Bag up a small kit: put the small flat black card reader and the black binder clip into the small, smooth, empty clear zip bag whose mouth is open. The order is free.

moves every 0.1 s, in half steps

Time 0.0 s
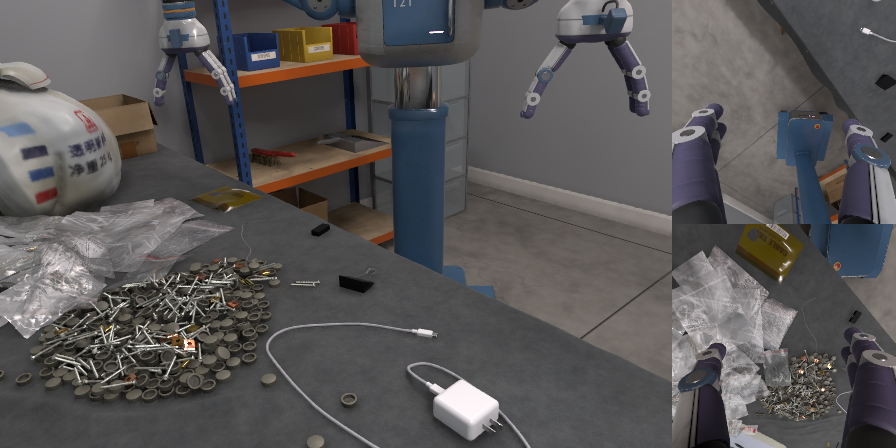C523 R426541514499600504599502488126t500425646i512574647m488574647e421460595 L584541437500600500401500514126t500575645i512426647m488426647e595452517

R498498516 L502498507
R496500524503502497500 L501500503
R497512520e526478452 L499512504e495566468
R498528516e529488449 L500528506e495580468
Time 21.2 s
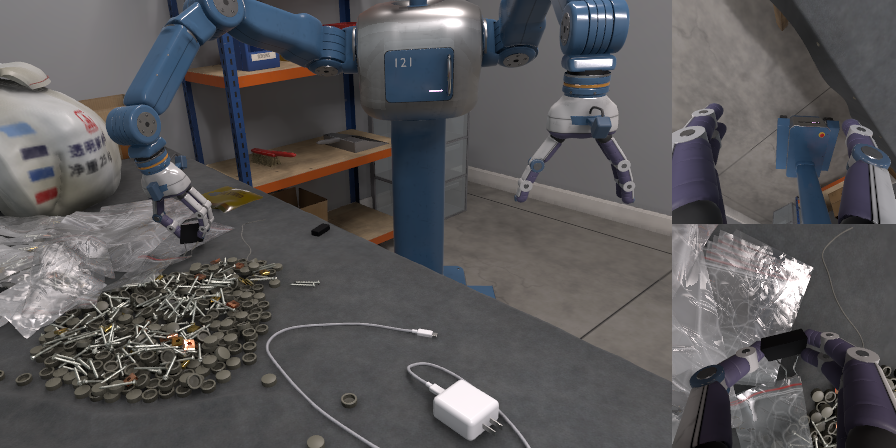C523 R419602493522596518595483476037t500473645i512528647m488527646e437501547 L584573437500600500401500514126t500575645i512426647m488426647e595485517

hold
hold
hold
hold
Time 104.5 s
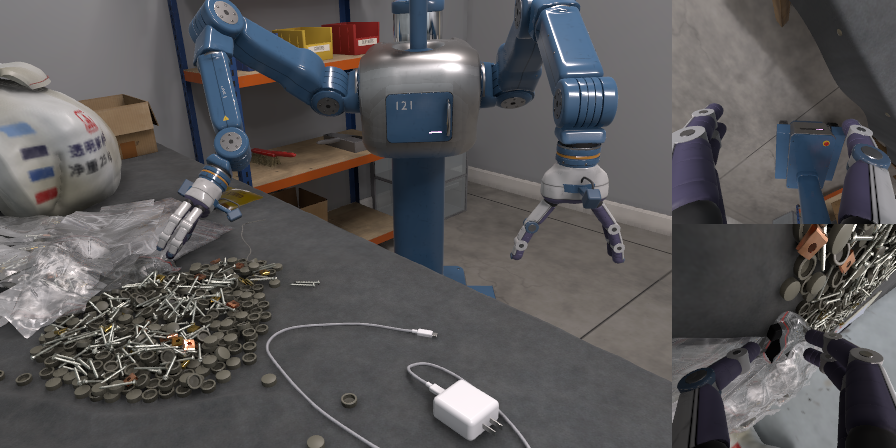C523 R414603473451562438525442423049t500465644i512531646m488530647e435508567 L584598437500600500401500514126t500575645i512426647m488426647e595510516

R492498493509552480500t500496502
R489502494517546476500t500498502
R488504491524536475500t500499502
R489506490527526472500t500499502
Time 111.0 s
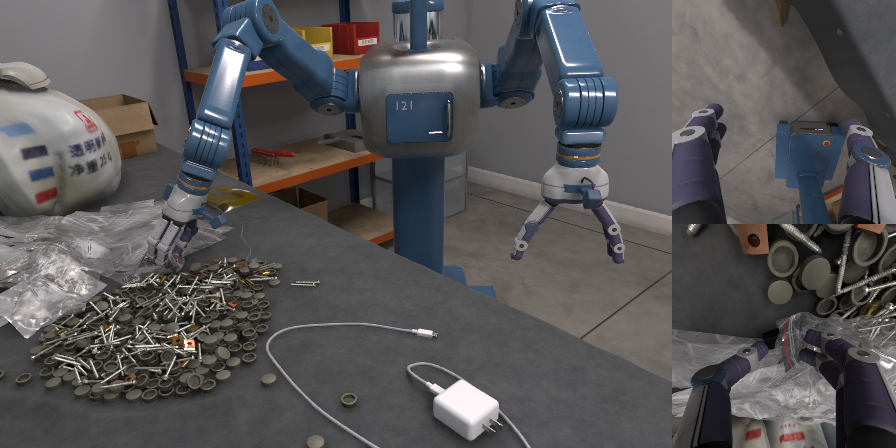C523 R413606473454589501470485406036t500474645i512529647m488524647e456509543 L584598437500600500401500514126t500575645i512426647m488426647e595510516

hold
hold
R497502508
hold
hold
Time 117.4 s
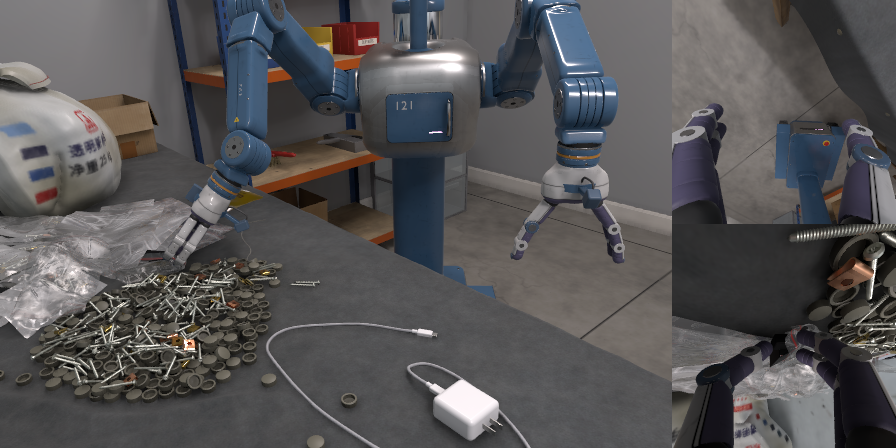C523 R416607475436574480514485402026t500478645i512522646m488521646e459503546 L584598437500600500401500514126t500575645i512426647m488426647e595510516

R495504502492490499500t500506498i500493499m500495499
R496504501494490500500t500508497i500493498m500493498
R496504501494490500500t500504499i500496499m500497499
R497504503496494499500t500502500i500497500m500498500
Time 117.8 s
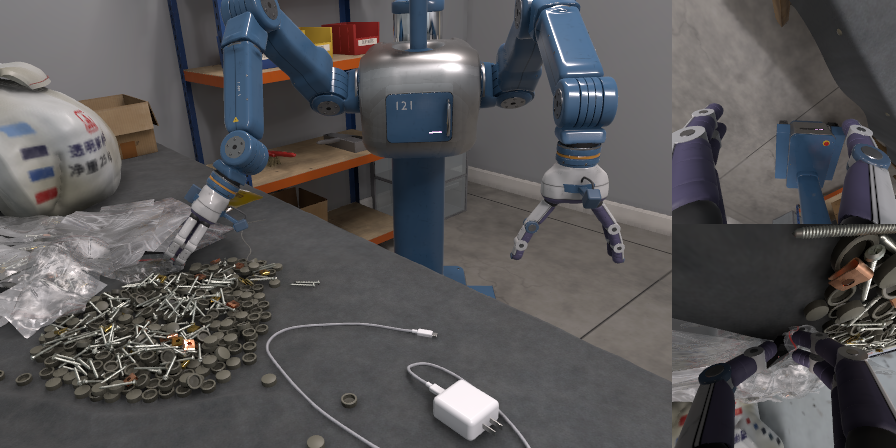C523 R415607474438573471521480404015t500484644i512516645m488516645e455503549 L584598437500600500401500514126t500575645i512426647m488426647e595510516

Ri500498500
Rt500502500i500498500
R498504506500500500500i500497500m500499500
Rm500498500
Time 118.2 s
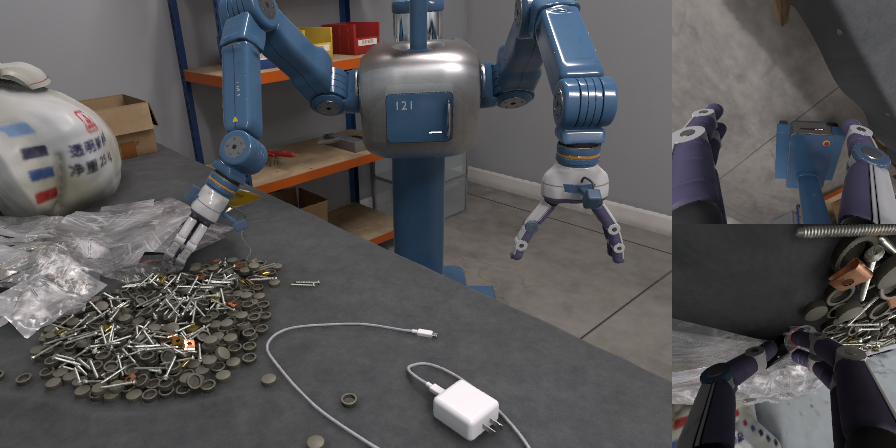C523 R415607474438573470523480405014t500484644i512515645m488516646e455503549 L584598437500600500401500514126t500575645i512426647m488426647e595510516

Rt500502500
R497504508i500497500
Rt500502500
Rt500503499i500496499m500498499
R497504508
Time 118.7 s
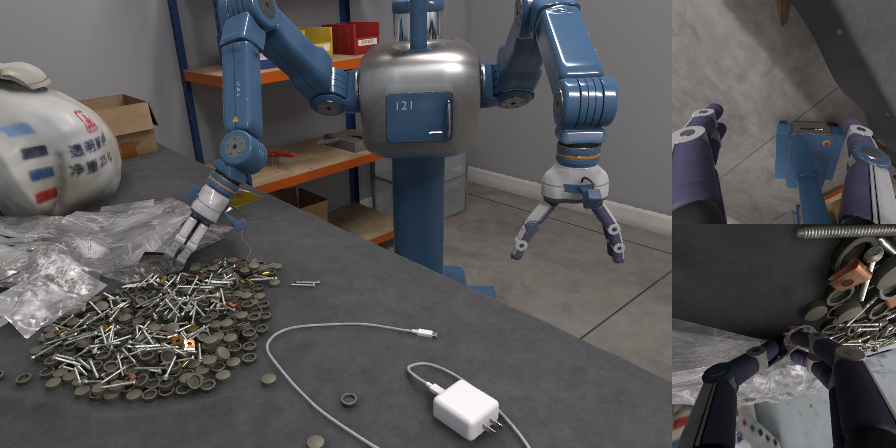C523 R415607474438573469523479405013t500485644i512515646m488514646e455503549 L584598437500600500401500514126t500575645i512426647m488426647e595510516

Rm500498500
hold
Rt500501500i500497500m500500501
hold
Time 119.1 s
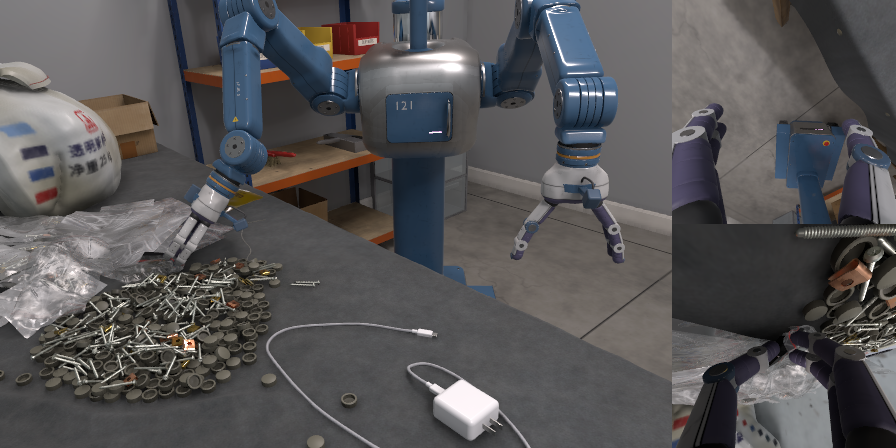C523 R415607474439573469523479405011t500486644i512515646m488513646e455503549 L584598437500600500401500514126t500575645i512426647m488426647e595510516

Rt500499500m500501500
Rt500499501m500501500
Ri500498500
Rt500499501
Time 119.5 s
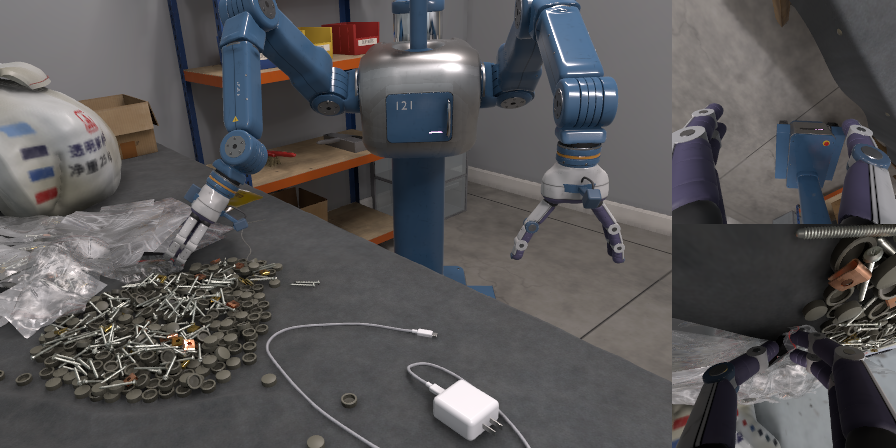C523 R415607474439573469523479405012t500486645i512515646m488514646e455503549 L584598437500600500401500514126t500575645i512426647m488426647e595510516

Rt500497501i500501501m500502501
hold
hold
Rt500499500
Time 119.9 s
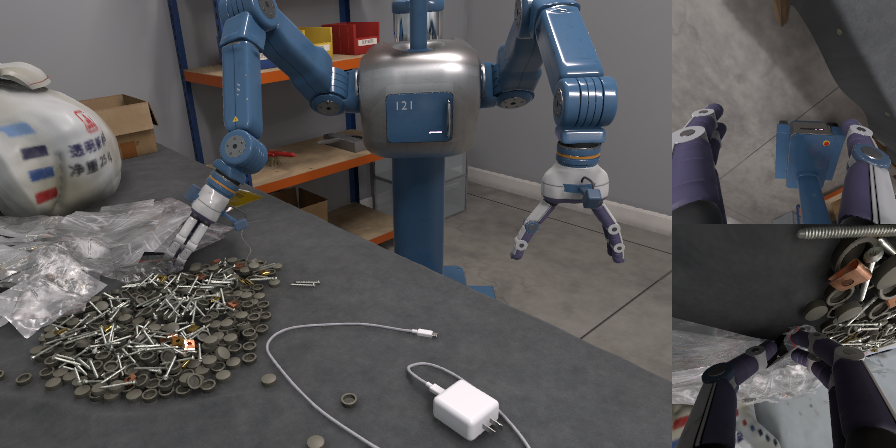C523 R415607474439573469523479405015t500483645i512515646m488515647e455503549 L584598437500600500401500514126t500575645i512426647m488426647e595510516

Ri500501501
hold
Ri500502501
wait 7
Ri500502501
hold
hold
Ri500503501
hold
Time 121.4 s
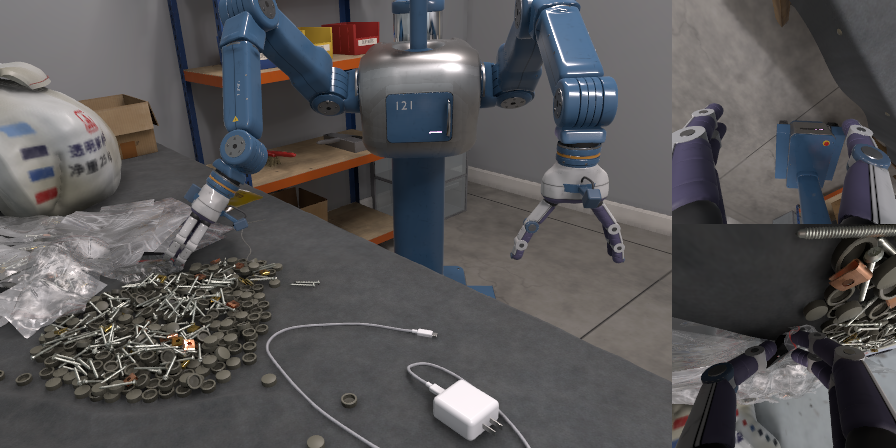C523 R415607474439573469523480405015t500483645i512516646m488515647e455503550 L584598437500600500401500514126t500575645i512426647m488426647e595510516

hold
hold
Rt500499501
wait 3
R495502509503500497500t500487500i500513501m500510500
R493500512506500494500t500485500i500515501
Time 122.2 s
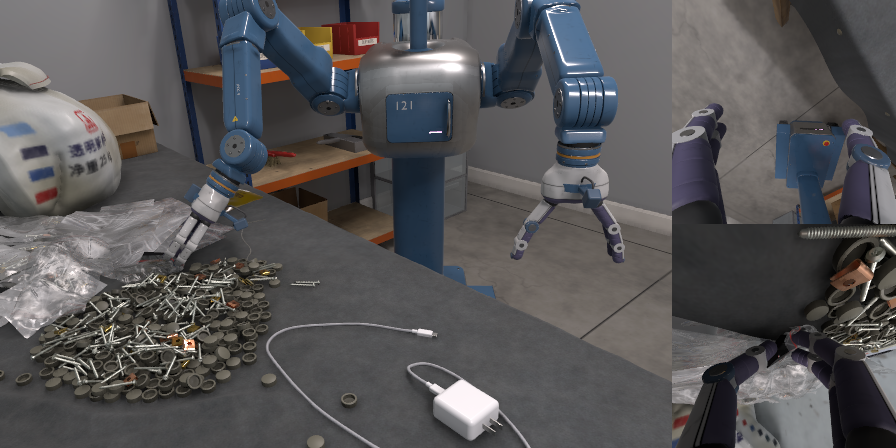C523 R415607474439573470523481405018t500482646i512518647m488517647e454503550 L584598437500600500401500514126t500575645i512426647m488426647e595510516

R491498514506502494500t500485500i500515500
R489498513508504495500t500488500i500503499
R486500514508506495500i500497499
R486500514508506496500t500495500
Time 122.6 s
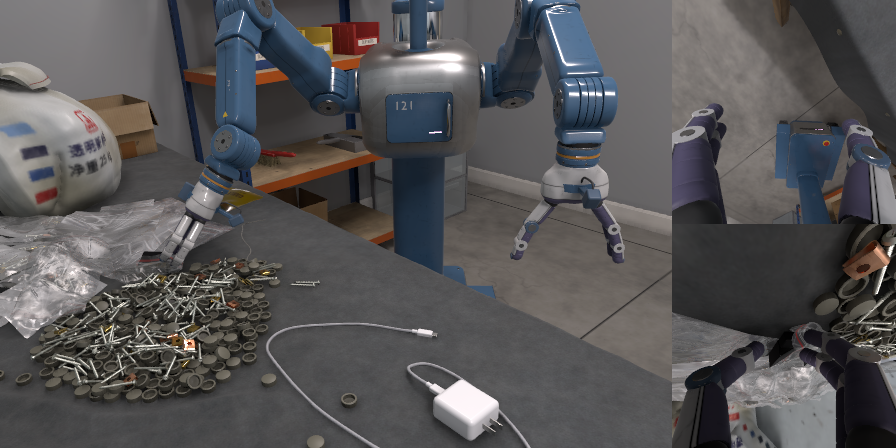C523 R413607476442578476521486403041t500469645i512529647m488525647e453503551 L584598437500600500401500514126t500575645i512426647m488426647e595510516

R487500512506506496500t500498501
R488498509499504496500t500500501
R492494510481500495500t500501501
R493492512462494495500t500503500
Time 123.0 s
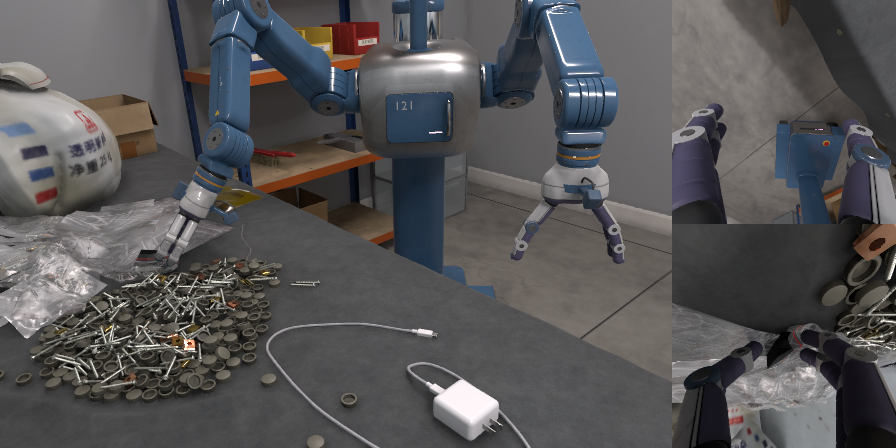C523 R412606476443579477518485403042t500467646i512526646m488525647e449503554 L584598437500600500401500514126t500575645i512426647m488426647e595510516

R487490512449492494500t500504500
R481490512445490493500t500504500
R474492512459484489500t500504500
R470492512476480489500
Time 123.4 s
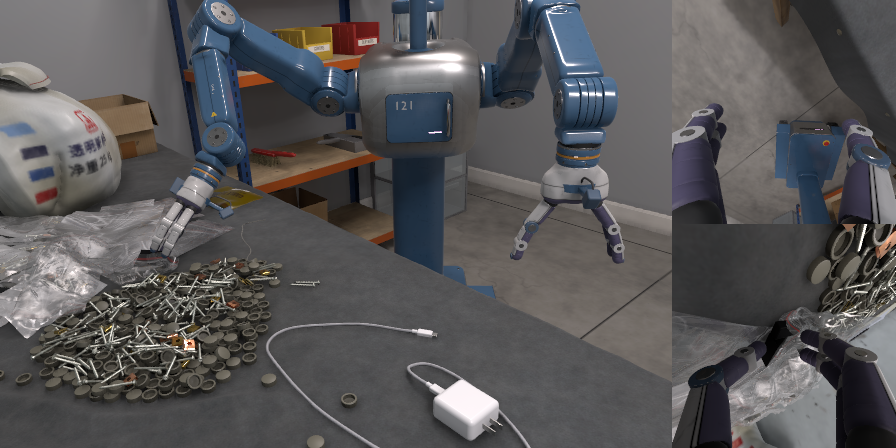C523 R409604477452568444524449417037t500472646i512526646m488525647e428512575 L584598437500600500401500514126t500575645i512426647m488426647e595510516

R475494510491488495500
hold
R497494508500500500500
hold
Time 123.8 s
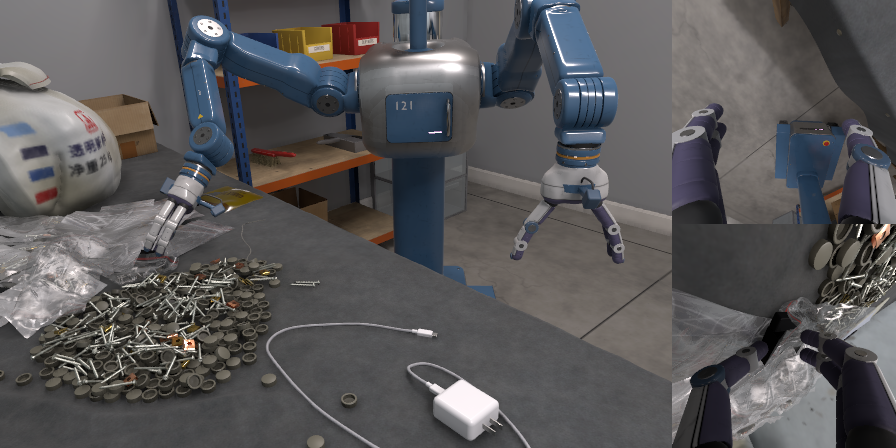C523 R407604476457567439528446421035t500473646i512526646m488525647e422519583 L584598437500600500401500514126t500575645i512426647m488426647e595510516

hold
hold
hold
hold
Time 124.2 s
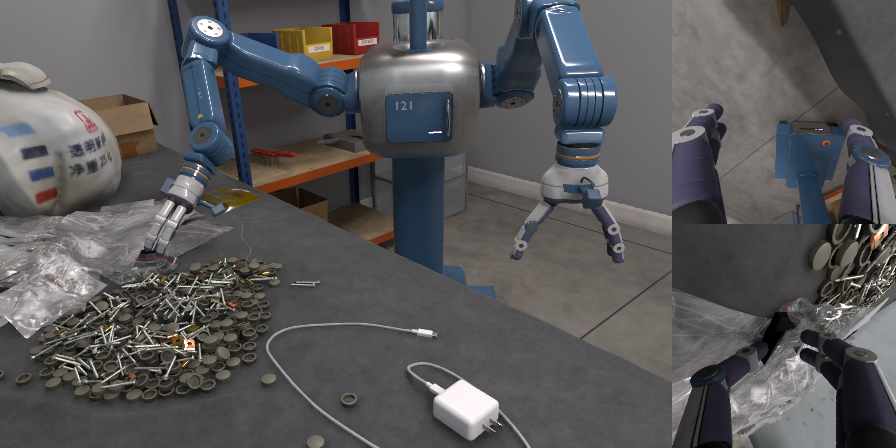C523 R407604477458567439528445421035t500473646i512526646m488525647e422519583 L584598437500600500401500514126t500575645i512426647m488426647e595510516

hold
hold
hold
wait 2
Rt500494500i500506501m500505500
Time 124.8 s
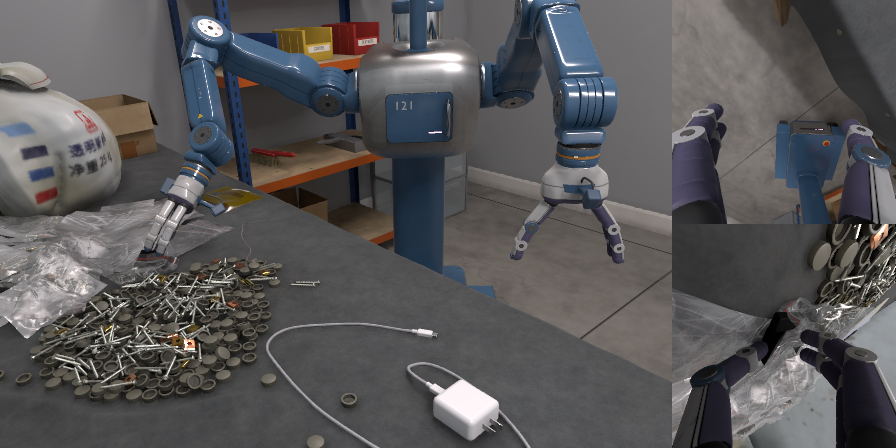C523 R407604477458567439528445421035t500473646i512526646m488525647e422519583 L584598437500600500401500514126t500575645i512426647m488426647e595510516

Ri500507501m500507501
Rt500495500i500507501m500507501
Rt500496500i500507501m500507501
Rt500495500i500507501m500507501
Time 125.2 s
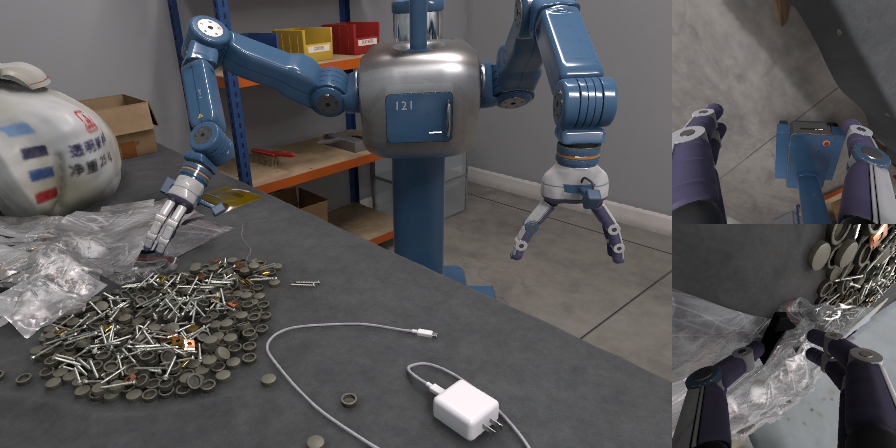C523 R407604477458567439528445421048t500469645i512534648m488533648e422519583 L584598437500600500401500514126t500575645i512426647m488426647e595510516

Rt500494500i500507500m500507500
Ri500507500m500507500
Rt500494501i500507500m500507500
Ri500507500m500507500
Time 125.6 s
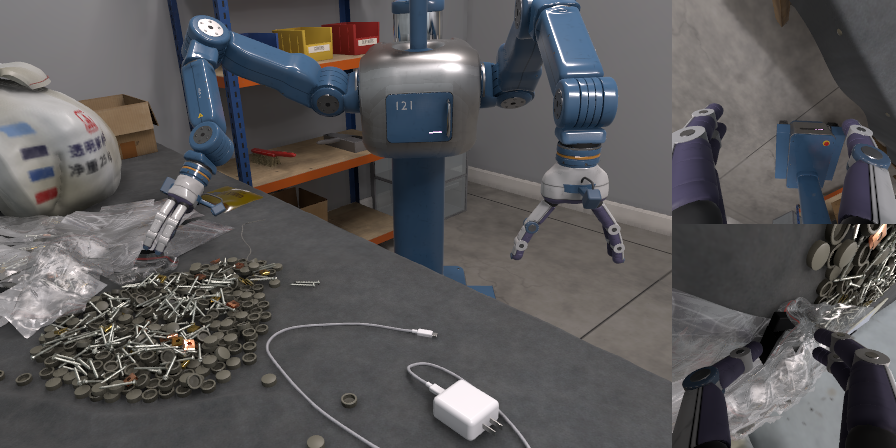C523 R407603477457567439528445421058t500467645i512542648m488541648e422519583 L584598437500600500401500514126t500575645i512426647m488426647e595510516

Rt500497502i500507500m500507500
Rt500498502i500507500m500507500
Rt500499502i500507500m500507500
Rt500500501i500507499m500506499
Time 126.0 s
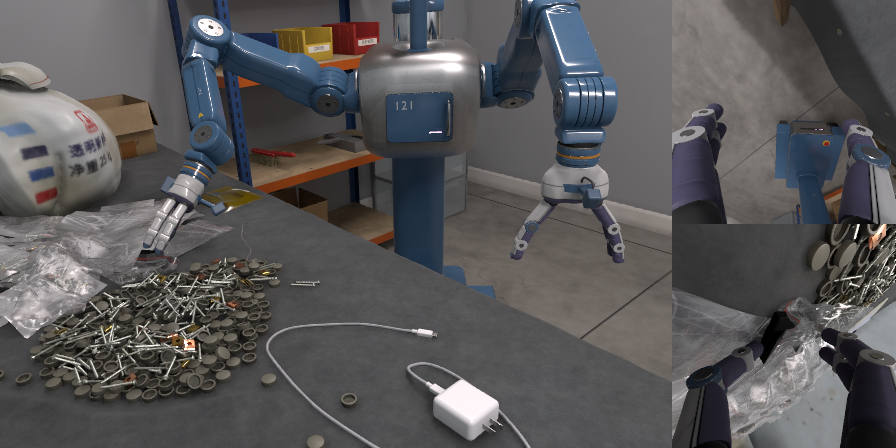C523 R407603477457567439528446421064t500468646i512549648m488548648e422519583 L584598437500600500401500514126t500575645i512426647m488426647e595510516

Rt500499500i500507499m500507499
Rt500499499i500507499m500507499
Rt500497498i500506499m500507499
hold
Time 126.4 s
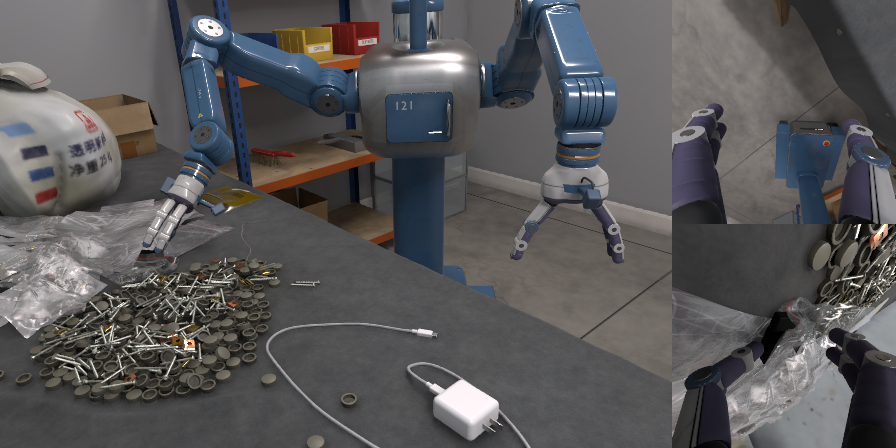C523 R407604477457567439528446421071t500468645i512557647m488556647e422519583 L584598437500600500401500514126t500575645i512426647m488426647e595510516

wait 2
Rt500498501m500501500
Rt500500502
Rt500502502
Rt500502502
Rt500503501
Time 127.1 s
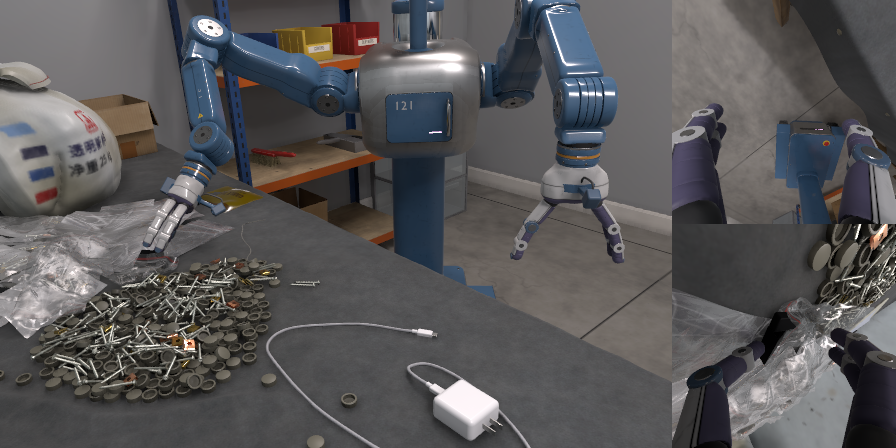C523 R407604477458567439528445421072t500470646i512559647m488559647e422519583 L584598437500600500401500514126t500575645i512426647m488426647e595510516

Rt500502500
R494496511500504500500t500499499
R497496508501518504500t500496499
R499494504504532508500t500497499
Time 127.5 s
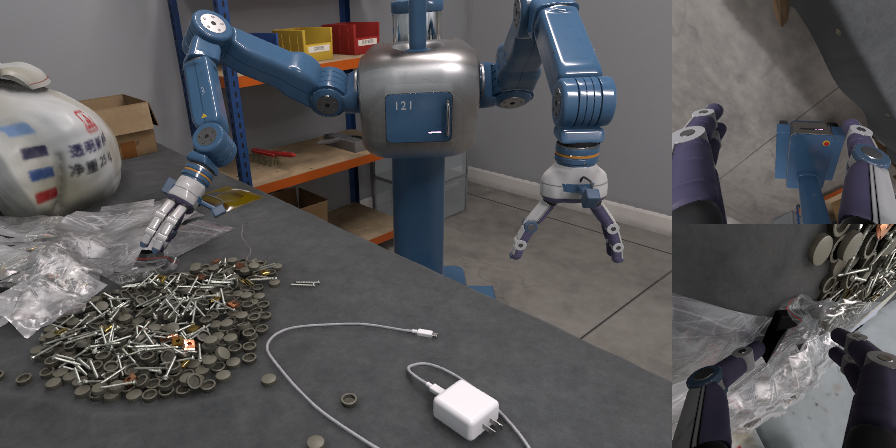C523 R406604477451566443521446418073t500469645i512559647m488559647e424516579 L584598437500600500401500514126t500575645i512426647m488426647e595510516

R496498499519540507500
R489502494533540503500t500499500
R488504491538534501500
R492506493539528499500
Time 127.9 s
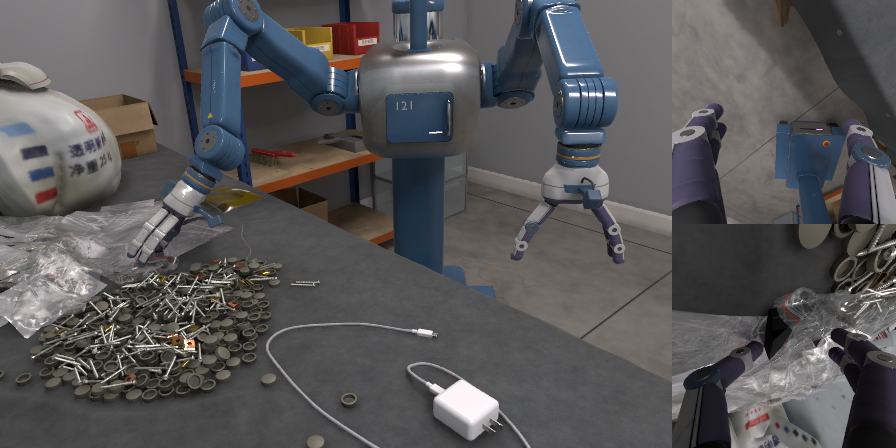C523 R404605475438574475499467406074t500468645i512559647m488559647e445505555 L584598437500600500401500514126t500575645i512426647m488426647e595510516

R495506496535520498500
R498506499531512496500
R499506502523506496500
R499506504516502497500
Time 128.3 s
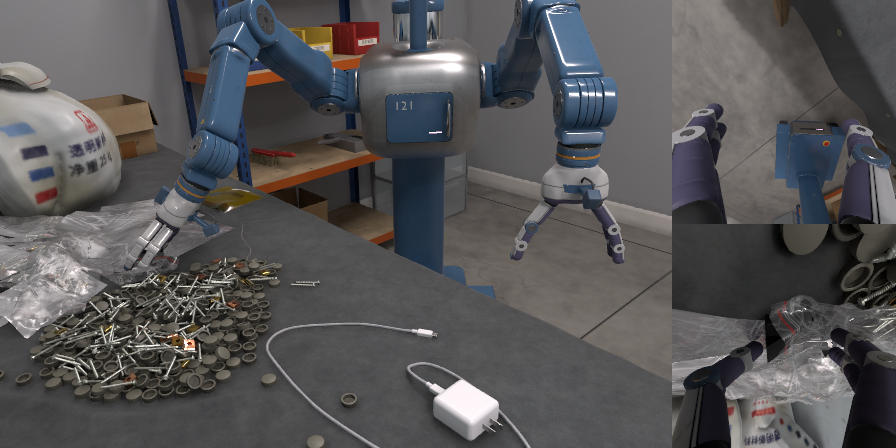C523 R404607474438579496491487401074t500468645i512559647m488559647e454509544 L584598437500600500401500514126t500575645i512426647m488426647e595510516

R498504506511502498500t500501500
R498504506509502499500t500503500
R498502506504500499500t500503499
Rt500504499
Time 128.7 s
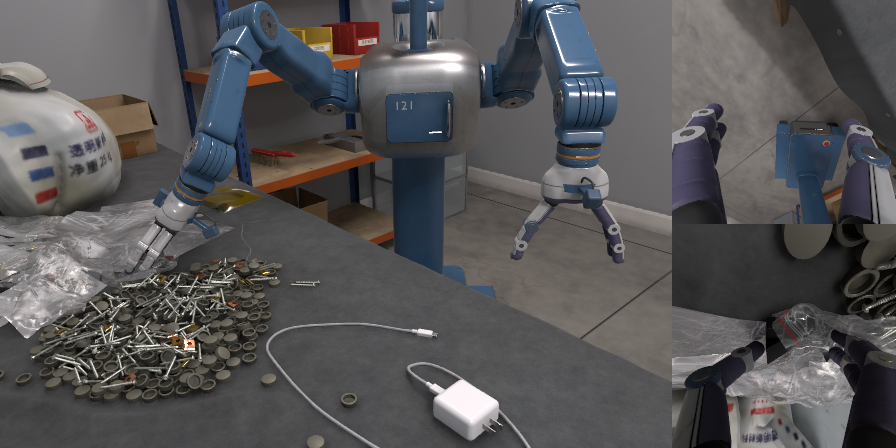C523 R404607474439579500491493401072t500470645i512559647m488559647e456512541 L584598437500600500401500514126t500575645i512426647m488426647e595510516

hold
hold
Rt500499500
Rt500497501
Rt500495501
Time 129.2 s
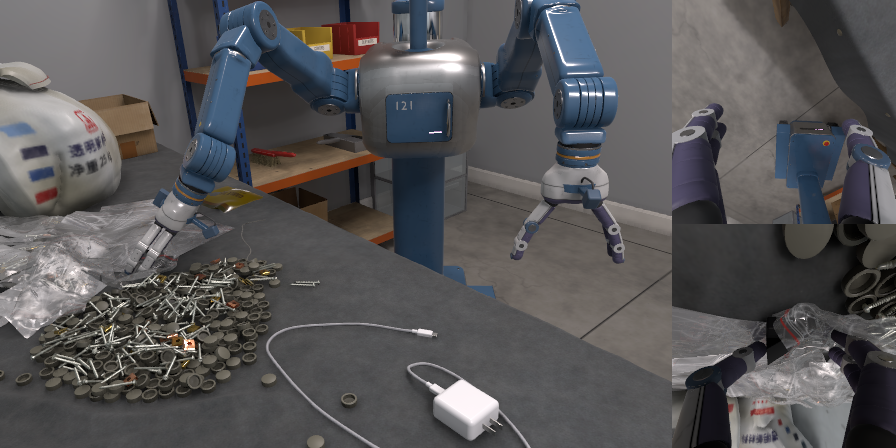C523 R403607474439579500491493401071t500472644i512559647m488559647e455511541 L584598437500600500401500514126t500575645i512426647m488426647e595510516

R500500506t500493502
Rt500492502
Rt500492502
hold
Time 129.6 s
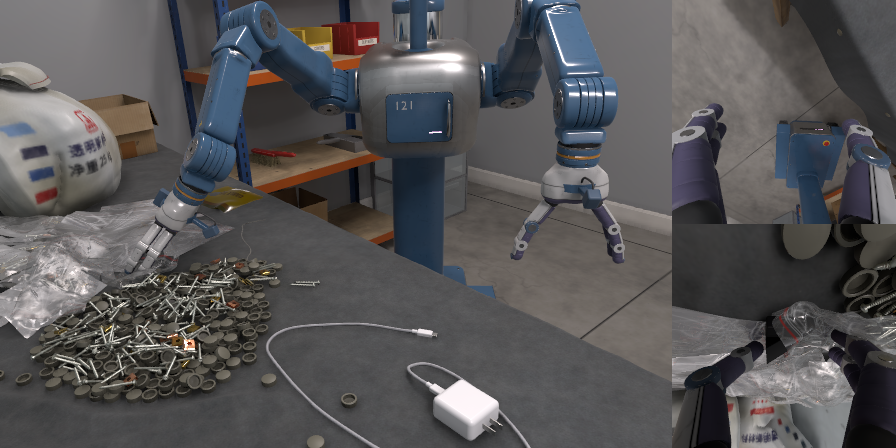C523 R404607474439579500491493401074t500468646i512559647m488559647e456511541 L584598437500600500401500514126t500575645i512426647m488426647e595510516

R497502508t500496501
Rt500498500
Rt500501499
hold
Rt500505501
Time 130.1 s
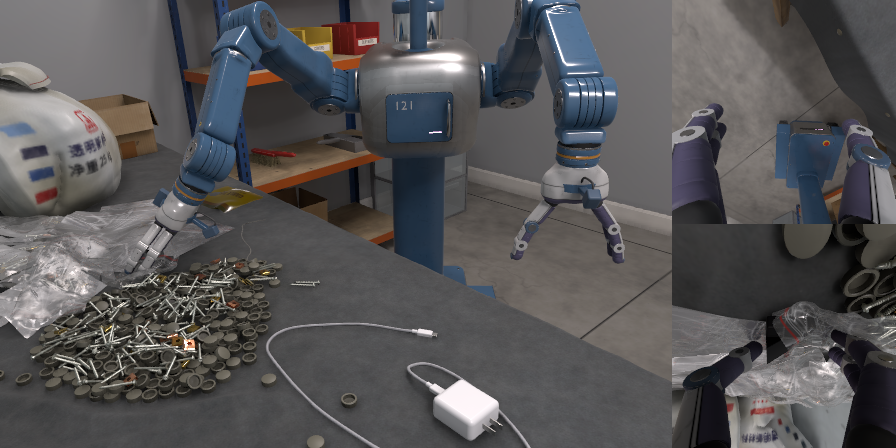C523 R404607474439579500491493401075t500467645i512559647m488559647e456511541 L584598437500600500401500514126t500575645i512426647m488426647e595510516

Rt500504501
hold
hold
hold
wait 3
